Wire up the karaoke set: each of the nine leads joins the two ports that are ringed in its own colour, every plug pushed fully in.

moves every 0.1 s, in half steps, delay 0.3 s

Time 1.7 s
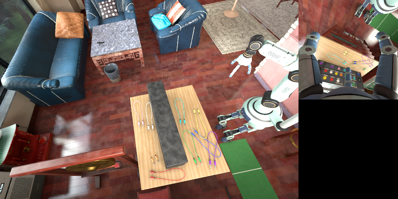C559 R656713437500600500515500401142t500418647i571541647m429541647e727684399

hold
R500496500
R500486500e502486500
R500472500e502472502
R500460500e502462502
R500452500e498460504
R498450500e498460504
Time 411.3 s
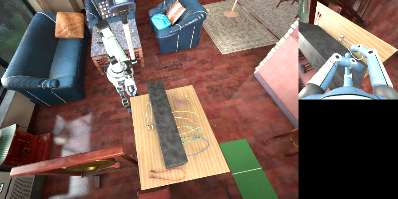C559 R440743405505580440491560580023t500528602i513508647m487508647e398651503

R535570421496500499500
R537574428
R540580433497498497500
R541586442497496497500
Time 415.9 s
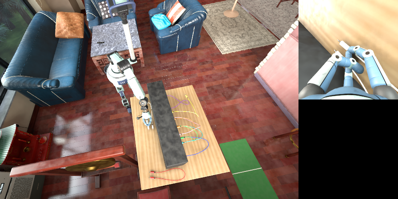C559 R468807363508580440489560579013t500527600i507505646m494505646e428701456

R500468500
R500478500
R500490500
hold
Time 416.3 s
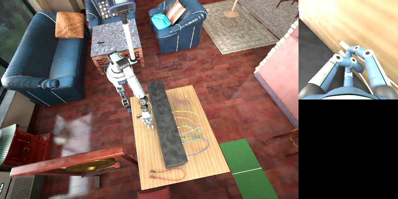C559 R468800363508580440489560579013t500528600i507505646m494505646e426697458

R500498500
hold
hold
hold
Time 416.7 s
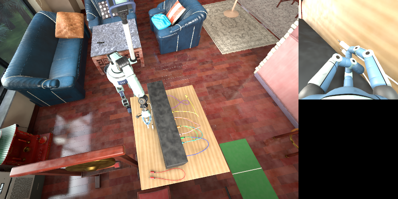C559 R468798363508580440489560579013t500528599i507505646m494505646e426696458

R499496502
R497492503
R496486505
R494482506
R493478510499500502500
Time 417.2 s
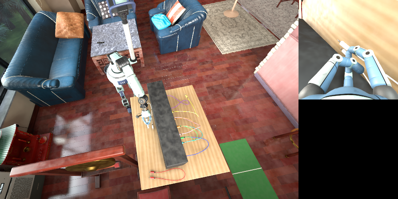C559 R468798363508580440489560579013t500528599i507505646m494505646e426695459

R490472512
R490466513
R487464515
R485460516497500501500
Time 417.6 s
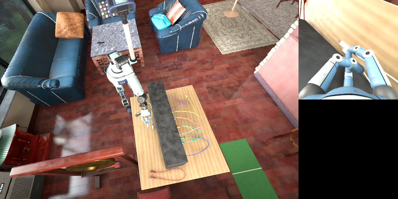C559 R467793365508580440488561579013t500528599i507505646m494505646e424691461

R484454518
R485446522497502501500
R483442522497502501500
R483436522496502501500
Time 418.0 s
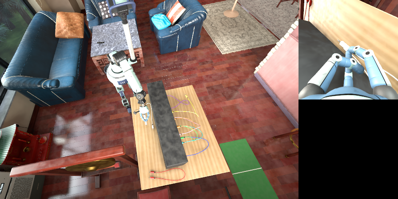C559 R464785369507579439488561578013t500528599i507505646m494505646e421683466

R481432521496500501500
R483428522493500502500
R483426522493502502500
R483426520493502502500
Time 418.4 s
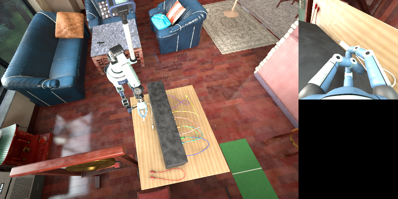C559 R460771374506577437489564576013t500528599i507505646m494505646e417673473

R486426519491502501500
R486424517489502503500
R489424515489502503500
R489422515489502503500
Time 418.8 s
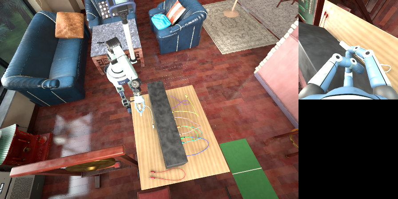C559 R456755378505573432489568573013t500528599i507505646m494505646e411664483

R490420513487502502500
R490420512487502502500
R493420510487504502500
R495422509485504502500
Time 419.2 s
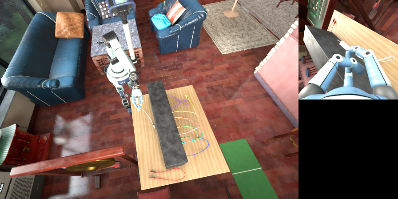C559 R453738382503567426488574566013t500528599i507505646m494505646e406657492

R495420509484504503500
R493420508485504502500
R496422507483504501500
R496424505483504501500
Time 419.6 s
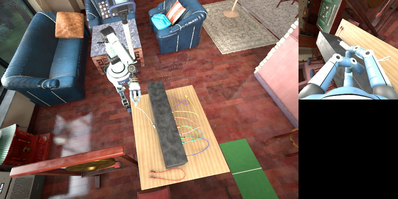C559 R451720384500558419489581558013t500528599i507505646m494505646e402653500

R496424505483506501500
R498424506484506499500
R499424504482506498500
R499424502482506498500
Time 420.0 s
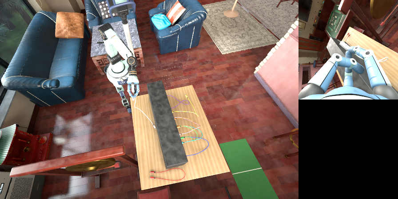C559 R450702385497548412490587548013t500528599i507505646m494505646e399651505

R499426504482506498500
R496432507484508499500
R491434510485508500500
R483440516485506500500
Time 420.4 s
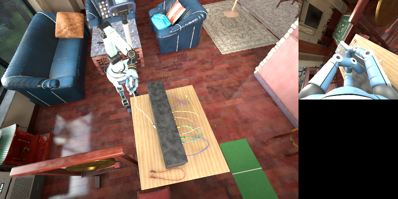C559 R450685386493536407493593537013t500528599i507505646m494505646e397650508

R477446520485506500500
R471452527487508500500
R465456531489508501500
R460462536489508501500
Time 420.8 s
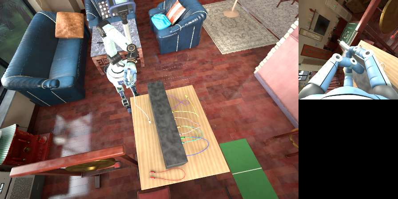C559 R446671389488525404495596526013t500528599i507505646m494505646e394649512

R452464540491508501500
R446470546493506502500
R440476551494506500500
R433482554494508500500
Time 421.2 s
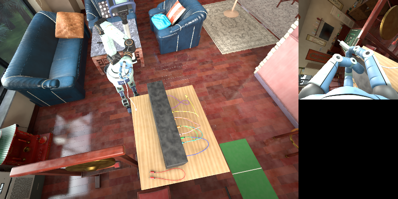C559 R438662396483517403496598518013t500528599i507505646m494505646e388647519

R427486559493508502500
R421490565493508502500
R415494570494508500500
R418496569494506498500
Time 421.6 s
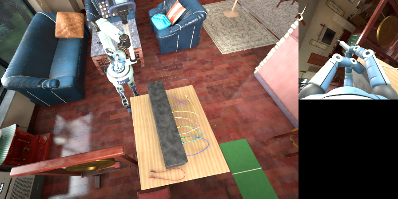C559 R424657408478512403496599513013t500528599i507505646m494505646e376647531

R424498562494506498500
R432498556494508498500
R438498550494508498500
R444498545494506498500
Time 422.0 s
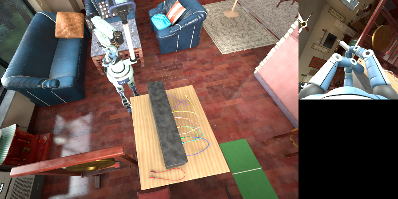C559 R406655423474506404496600508013t500528599i507505646m494505646e361651547

R449498543495506496500
R455498536495506496500
R463498530494506498500
R469498524496504499500
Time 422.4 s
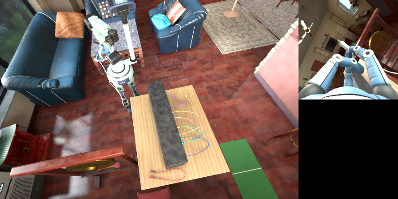C559 R393655434469502405498600503013t500528599i507505646m494505646e352656557

R474500521497504497500
R480500517
R486500510498502499500
hold
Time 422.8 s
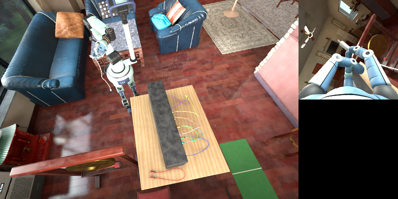C559 R385655441466499406500600499013t500528599i507505646m494505646e347661563

R497500501
hold
hold
hold
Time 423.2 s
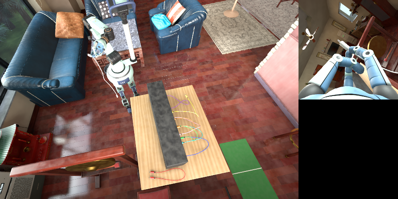C559 R382655443465498406500600498013t500528599i507505646m494505646e346662565

hold
hold
hold
hold
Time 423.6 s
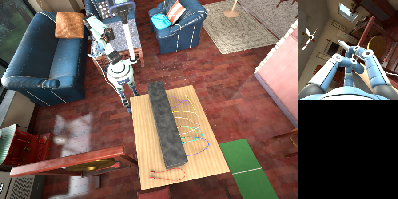C559 R382655443465498406500600498013t500528599i507505646m494505646e346662565

hold
hold
hold
hold
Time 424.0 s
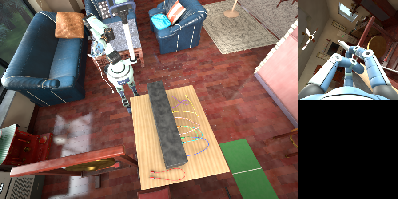C559 R382655443465498406500600498013t500528599i507505646m494505646e346662565

hold
B500501499
B499503499
B499504498
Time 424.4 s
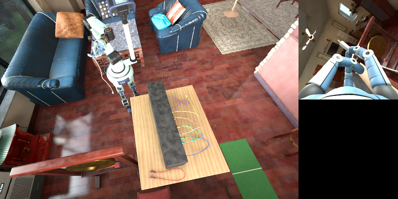C559 R382655443465498406500600498013t500528599i507505646m494505646e346662565

B499505497
B499507497
B499508497
B498510496
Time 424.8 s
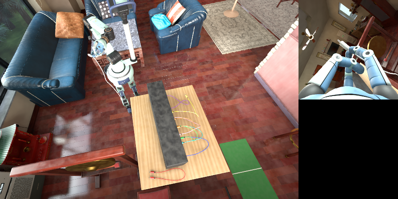C559 R383655444465498406500600498013t500528599i507505646m494505646e348662566

B498511494
B498512494
B498513494
B497515493
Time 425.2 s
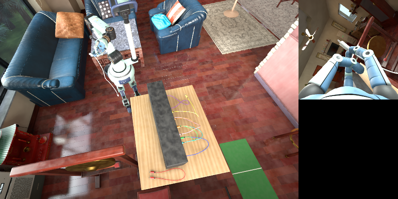C559 R385655446464498407500600498013t500528599i507505646m494505646e352662569

B497516492
B497517492
B497518491
B497520490
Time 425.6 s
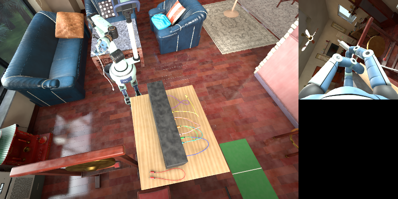C559 R389655449462498408500600498013t500528599i507505646m494505646e358662573

B497521490
B496522490
B496524489
B496525488
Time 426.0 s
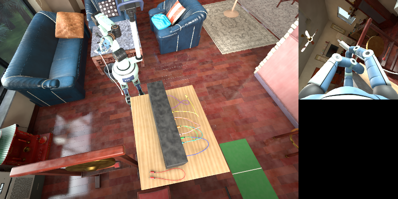C559 R394655453459498409500600498013t500528599i507505646m494505646e367662578

B496525488
B495526488
B495527487
B495529486
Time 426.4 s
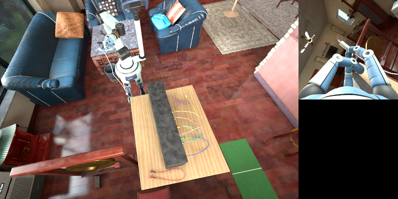C559 R400655459456498410500600498013t500528599i507505646m494505646e378662585

B495530486
B495530486
B495531485
B495532484
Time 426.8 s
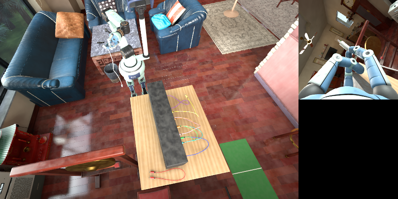C559 R408655465452498412500600498013t500528599i507505646m494505646e391662592

B494533484
B494534484
B494535484
B494536483
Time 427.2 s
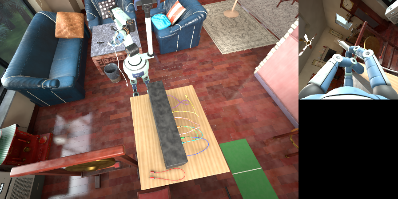C559 R417655471448498414500600498013t500528599i507505646m494505646e407662599

B494536483
B494536483
B494537482
B494538482
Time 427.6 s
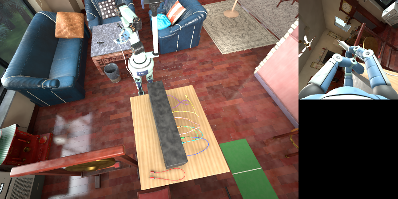C559 R428655478444498417500600498013t500528599i507505646m494505646e424662606

B494539482
B494539481
B494539481
B493540481
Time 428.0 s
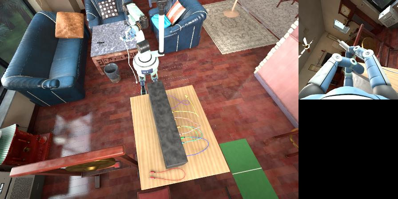C559 R440655484440498420500600498013t500528599i507505646m494505646e443662612

B493540481
B494540481
B494540481
B493541480
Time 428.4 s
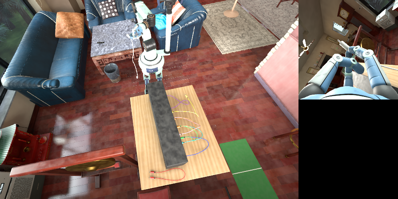C559 R452655490435498424500600498013t500528599i507505646m494505646e463662618

B493541481
B493541481
B493540481
B494541480
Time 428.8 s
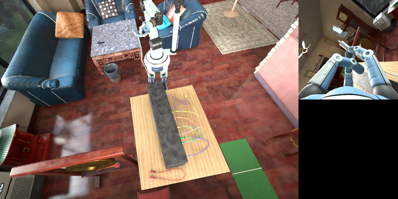C559 R465655496431498428500600498013t500528599i507505646m494505646e484662623

B494541480
B493541480
B493541481
B493541481
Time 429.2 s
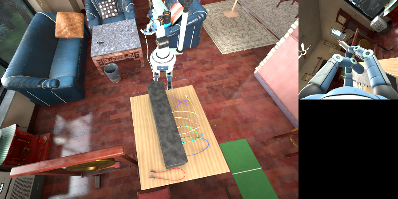C559 R479655500426498432500600498013t500528599i507505646m494505646e505662626

B494540481
R500500498 B494540480
B494539481
B493540481
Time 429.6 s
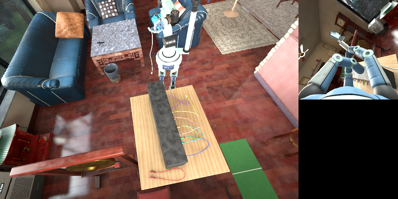C559 R493655504422498437499600498013t500528599i507505646m494505646e527662628

B493540482
B493539482
B494538482
B494537482
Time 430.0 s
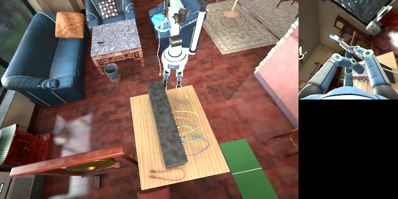C559 R507655507419498442499600498013t500528599i507505646m494505646e548662629

B494537482
B494537482
B494536483
B494534484
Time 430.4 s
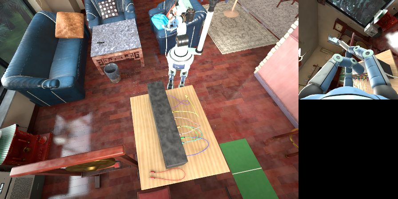C559 R520655509416498446499600498013t500528599i507505646m494505646e567662628

B495534484
B495534484
B494533484
B494531485
